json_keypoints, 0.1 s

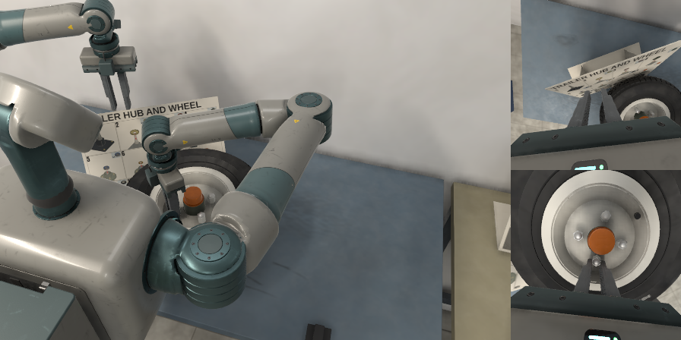R 377 6 161, 0 0 -100, -68 -73 0, 18. L 560 221 323, 0 0 -100, 34 -94 0, 27. Base. Camera -279 -412 1086, 67 20 -72, 29 -96 1
{"right": {"points": [377.0, 6.1, 280.7, 389.8, 19.5, 160.6, 363.8, -8.4, 160.8]}, "left": {"points": [559.9, 220.4, 442.5, 568.1, 198.8, 322.5, 552.1, 242.6, 322.5]}, "base": [0.0, 0.0, 0.000]}

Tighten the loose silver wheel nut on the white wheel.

{"right": {"points": [382.5, 8.7, 279.9, 391.8, 9.9, 159.9, 371.9, 6.6, 160.0]}, "left": {"points": [560.2, 220.1, 442.5, 568.3, 198.6, 322.4, 552.3, 242.4, 322.5]}, "base": [-0.2, 0.0, 0.000]}
